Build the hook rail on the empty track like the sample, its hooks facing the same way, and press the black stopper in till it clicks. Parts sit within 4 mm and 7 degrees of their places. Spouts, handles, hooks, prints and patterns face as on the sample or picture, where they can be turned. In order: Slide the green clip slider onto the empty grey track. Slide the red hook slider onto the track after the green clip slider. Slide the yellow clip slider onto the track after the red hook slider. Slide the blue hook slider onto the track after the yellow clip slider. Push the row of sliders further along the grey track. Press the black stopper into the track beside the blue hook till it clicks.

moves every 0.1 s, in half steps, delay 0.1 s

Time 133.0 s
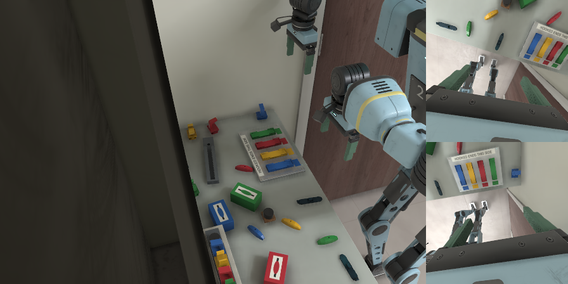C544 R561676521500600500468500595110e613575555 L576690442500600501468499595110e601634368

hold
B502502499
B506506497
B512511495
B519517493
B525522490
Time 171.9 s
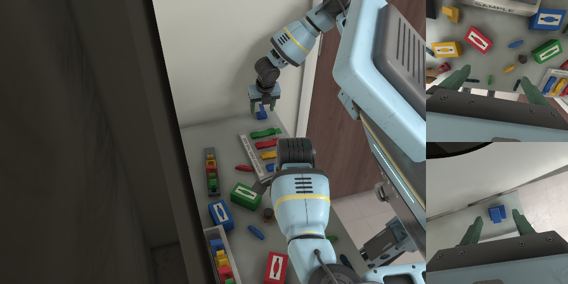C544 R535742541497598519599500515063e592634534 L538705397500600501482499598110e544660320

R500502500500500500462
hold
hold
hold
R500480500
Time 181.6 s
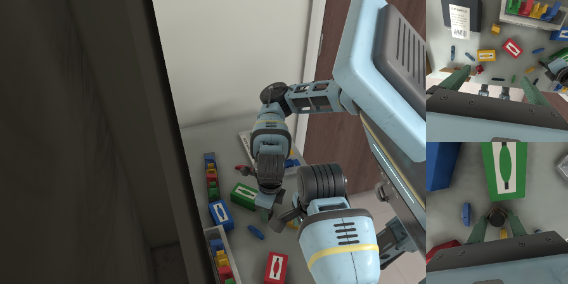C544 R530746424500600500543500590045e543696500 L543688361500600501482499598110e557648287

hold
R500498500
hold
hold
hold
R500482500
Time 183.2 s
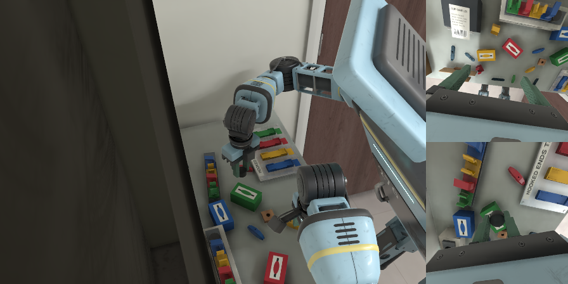C544 R509727452500600500580500560030e550682516 L543688361500600501482499598110e557649287

R426500600500548500500
R427500598500546500500
R430502595502544501500e503484508
R436514582502540501500
R449528564502532501500
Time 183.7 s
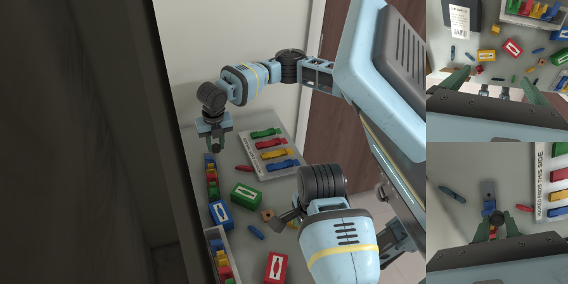C544 R489727479500600500598500520030e554677521 L543688361500600501482499598110e557649287

R471536536502518501500
R489534512
R499522502
R501508498
R500502497
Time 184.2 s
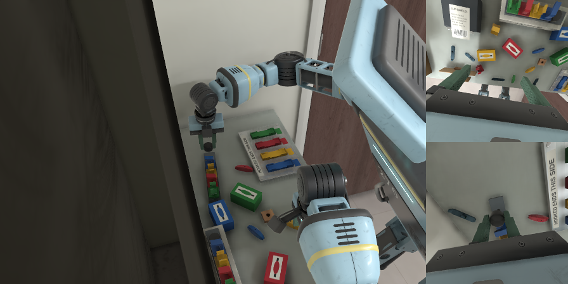C544 R484735487500600501600500509030e554679520 L543688361500600501482499598110e557649287

hold
hold
hold
R504518498497502500500
R505534497497504500500
R504540495
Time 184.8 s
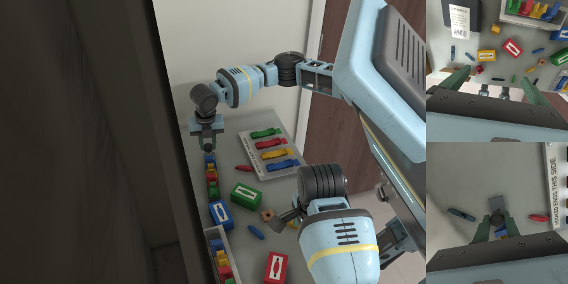C544 R484736486500600500600500509030e554680520 L543688361500600501482499598110e557649287

R501534493
R501522490
R501510490
R499504492
hold
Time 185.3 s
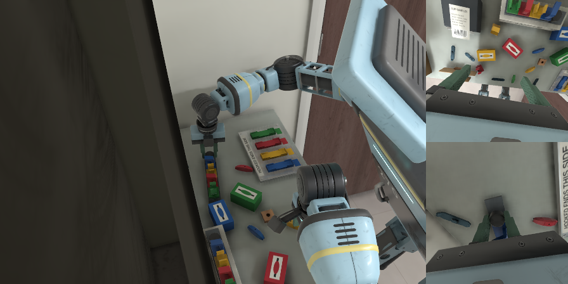C544 R485744484500600500600500507030e554683519 L543688361500600501482499598110e557649287

R500502500
hold
R500506503
R500512500
R500516500
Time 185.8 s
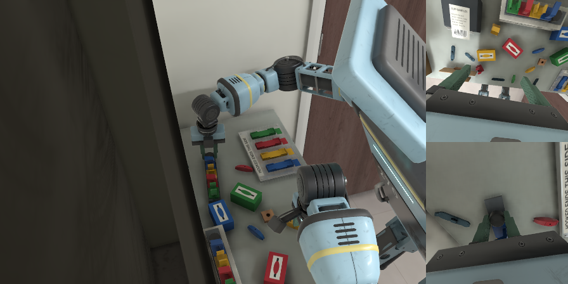C544 R485745484500600500600500507030e554683518 L543688361500600501482499598110e557649287

R500514500
R500508500
hold
hold
R500514500
R500524500
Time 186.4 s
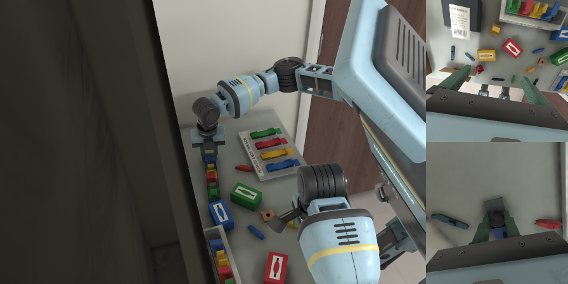C544 R485747484500600500600500507030e554684518 L543688361500600501482499598110e557649287

R502532501
R502538501
R502540501
R502540501
hold
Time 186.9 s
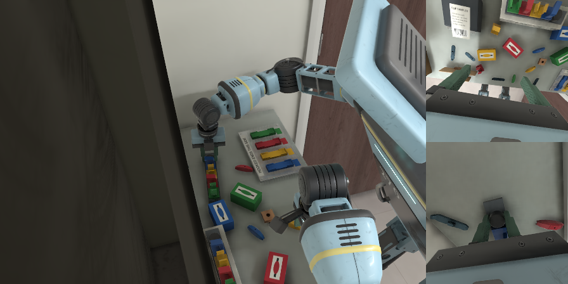C544 R485748484499600499600501507031e554685518 L543688361500600501482499598110e557649287

hold
R502522501
R502508501
R500504500
R500500500
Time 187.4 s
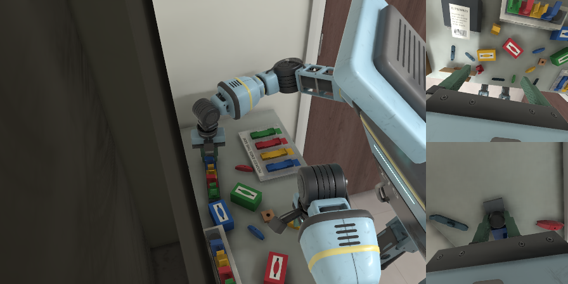C544 R485748484500600499600500507030e554685518 L543688361500600501482499598110e557649287

hold
hold
R500500500500500500510
hold
hold
hold
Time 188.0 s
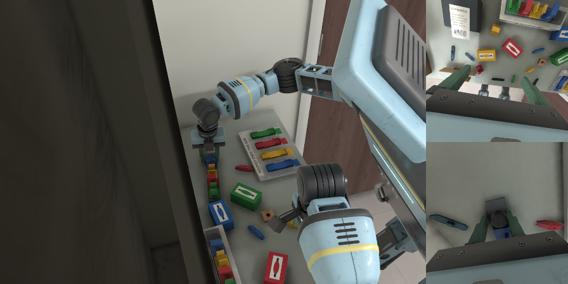C544 R485748484500600499600500507041e554685518 L543687361500600501482499598110e557649287

R499498502
R500486500
R501474498
R501470498
R501476498
R501488498
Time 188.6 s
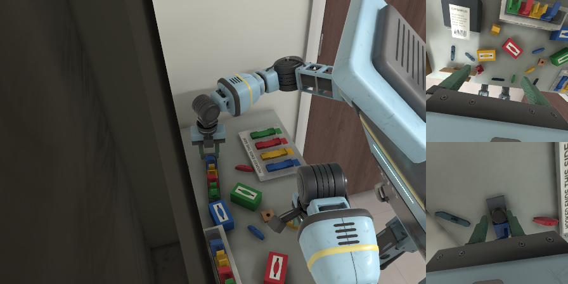C544 R485743484499600499600501507041e554683519 L543687361500600501482499598110e557649287

hold
hold
R500500500500500500466
hold
hold
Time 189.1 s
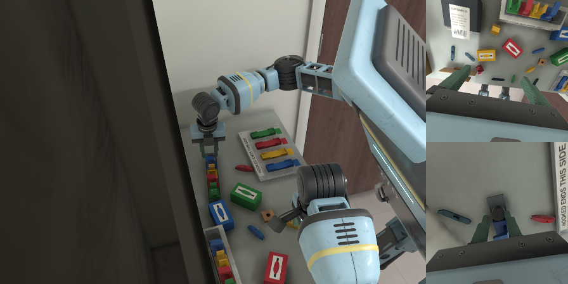C544 R485742484500600499600500507027e554683519 L543688361500600501482499598110e557649287

hold
hold
hold
R500502500
R500508500
R500516500e498498499
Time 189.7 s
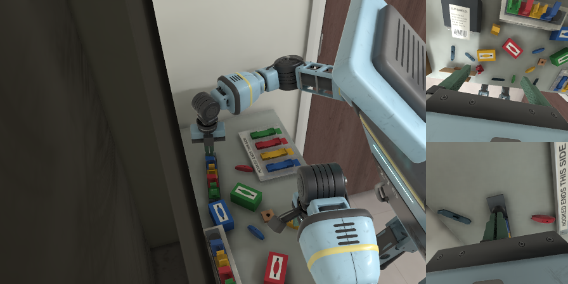C544 R485742484500600499600501507003e554683519 L543688361500600501482499598110e557649287

R500522500
R498524499
R500532500
R500540500
R500546500
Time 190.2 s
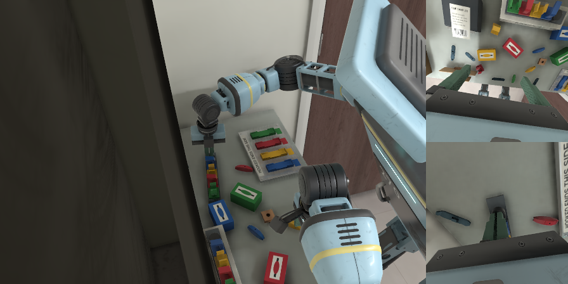C544 R485744484499600500600501507004e554683518 L544687361500600501482499598110e557648287

R501548498
R501550498
hold
hold
R500554500
R500558500
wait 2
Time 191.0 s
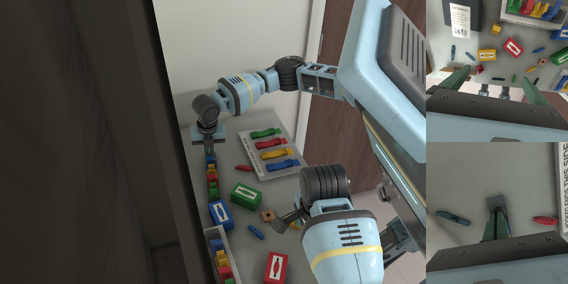C544 R485744484499600500600501507004e553683518 L544687361500600501482499598110e557649287

R501540498
R501524498
R501508498
R501496498499500502540
R501490498
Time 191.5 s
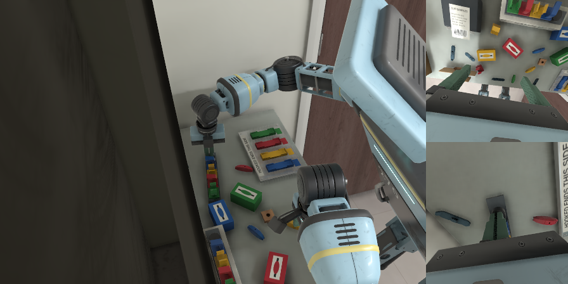C544 R485744484500600500600500507004e553683518 L543688361500600501482499598110e557649287

hold
R500504500
R499516502
R500522500
R500524500
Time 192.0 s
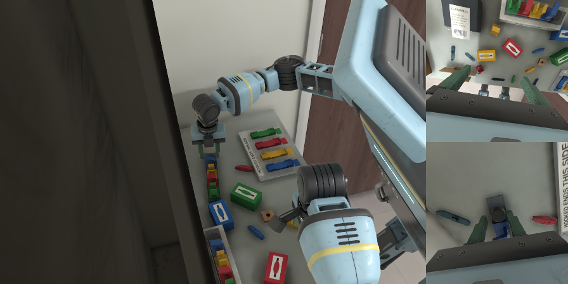C544 R485744484499600500600501507044e554683518 L543687361500600501482499598110e557648287

R500516500
R500506500
R500502500
R500502500500500500481
R500502500
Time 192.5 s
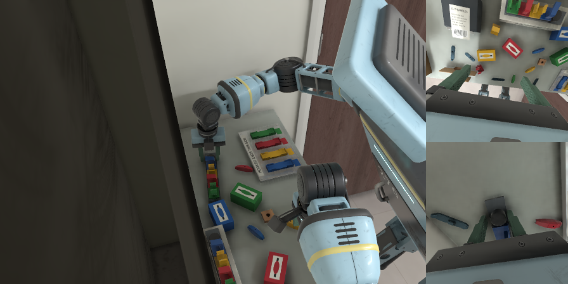C544 R485747483499600499600501507044e554684518 L543687361500600501482499598110e557648287

hold
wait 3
R500496500
R500490500
R500490500
hold
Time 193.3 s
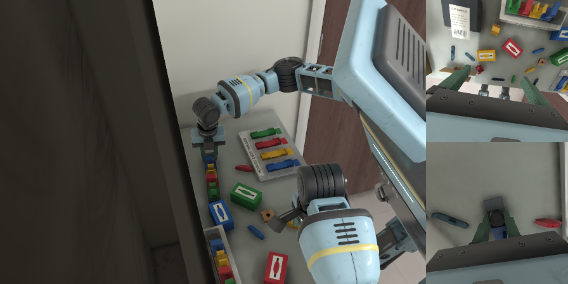C544 R485746483499600500600501507030e554684518 L543687361500600501482499598110e557648287

R500498500
hold
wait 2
R499502510
R500502521
R498502536
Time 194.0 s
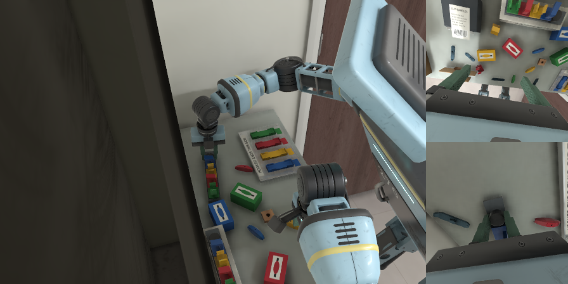C544 R485746484499600500600501507030e554683518 L543687361500600501482499598110e557648287

R496504544
R496504547
R497504546
R498506533
R498506517
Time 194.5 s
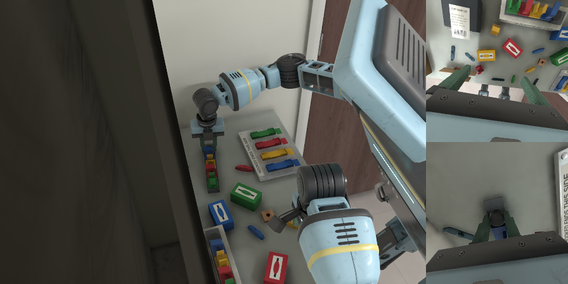C544 R484746496499600499600501507030e557682521 L543688361500600501482499598110e557648287

R499504507
hold
hold
R500502500501500498514
hold
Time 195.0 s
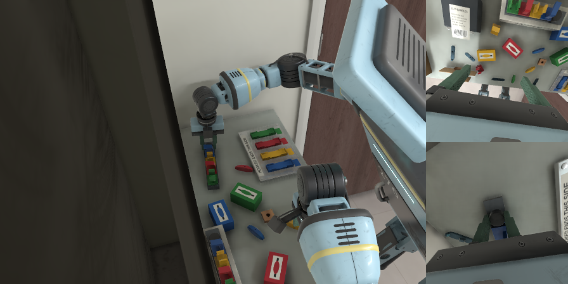C544 R484747498500600499600500507030e557682521 L543688361500600501482499598110e557649287

hold
hold
hold
hold
R500496500
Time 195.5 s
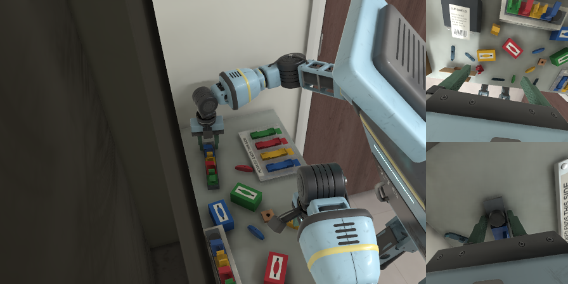C544 R484747498500600500600500507044e557682521 L543688361500600501482499598110e557649287

R500482500
R500464500e502480507
R502440501
R505418504500500500509
R522406506
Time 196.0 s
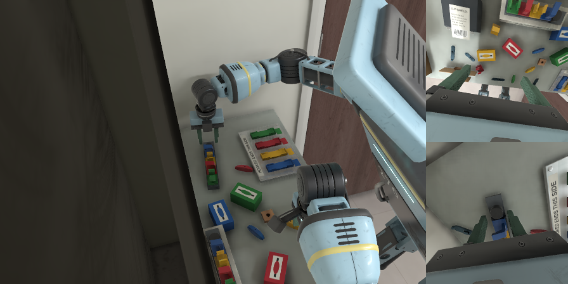C544 R484737498500600500600500507045e557679522 L543688361500600501482499598110e557648287

R540404511500500500514
R553416515
R555434516500500500505 L500500500
R542456513
R527474508
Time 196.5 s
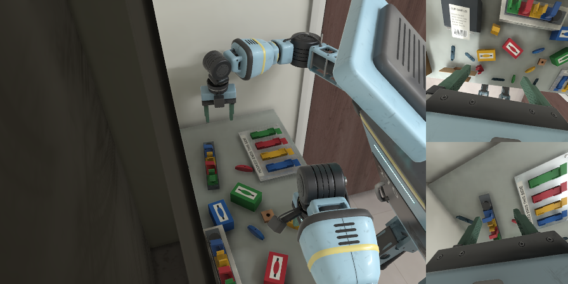C544 R496715501499600500600501507070e566668530 L543688361500600501482499598110e557648287

R513488503
R504496501
hold
hold
R500500500
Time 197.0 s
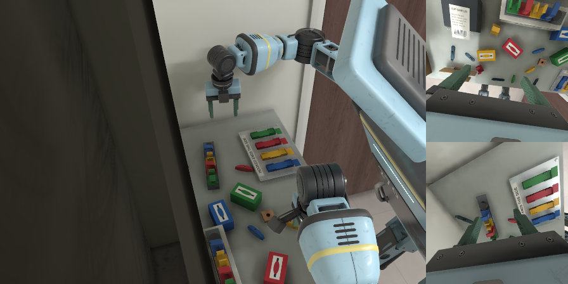C544 R498712502500600500600500507070e570666531 L543688361500600501482499598110e557649287

hold
hold
hold
hold
hold
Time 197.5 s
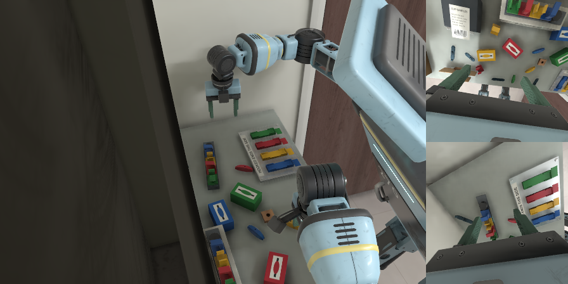C544 R498712502500600500600500507070e570666531 L543688361500600501482499598110e557648287

done
